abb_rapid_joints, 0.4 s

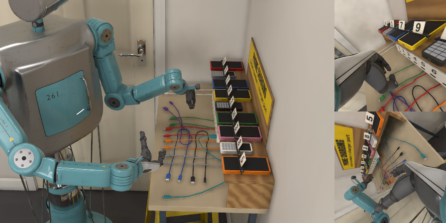R joints 55 8 -64 57 -60 63 -124, 432 127 201, -59 78 20, 35 48 -80, 96, tips 15 -12 123, 21 106 124, 4 106 125. L joints 4 7 27 119 -34 -107 87, 304 519 112, 26 16 -95, 53 -85 1, 5, tips 18 -32 107, 18 -62 108, 6 -43 74. Torso joints 415. Base. Camera 1189 -653 1072, -55 62 -56, 75 67 0
T_ROB_R: MoveAbsJ [54.7,7.5,-64.1,57.1,-59.6,62.5,-123.8], vmax, fine, tool0;
T_ROB_R: g_MoveTo 96.0;
T_ROB_R: Set_thumb [15.1,-12.0,123.1];
T_ROB_R: Set_index [21.2,105.6,124.2];
T_ROB_R: Set_middle [4.1,106.3,125.3];
T_ROB_L: MoveAbsJ [3.7,7.0,26.5,119.5,-33.9,-107.0,87.2], vmax, fine, tool0;
T_ROB_L: g_MoveTo 5.3;
T_ROB_L: Set_thumb [18.1,-32.1,107.0];
T_ROB_L: Set_index [17.9,-61.5,108.1];
T_ROB_L: Set_middle [5.9,-43.2,74.1];
Set_torso [414.7];
Set_base [0.0,0.0,0.0];

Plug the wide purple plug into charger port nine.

T_ROB_R: MoveAbsJ [54.7,7.5,-64.0,56.9,-59.5,62.7,-124.0], vmax, fine, tool0;
T_ROB_R: Set_thumb [15.0,-12.0,123.1];
T_ROB_L: MoveAbsJ [3.8,7.0,26.4,119.5,-34.1,-107.0,87.2], vmax, fine, tool0;
T_ROB_L: g_MoveTo 5.1;
T_ROB_L: Set_thumb [18.2,-31.7,106.9];
T_ROB_L: Set_index [17.5,-61.2,107.8];
T_ROB_L: Set_middle [5.8,-43.3,73.8];
Set_base [-19.1,21.9,0.0];
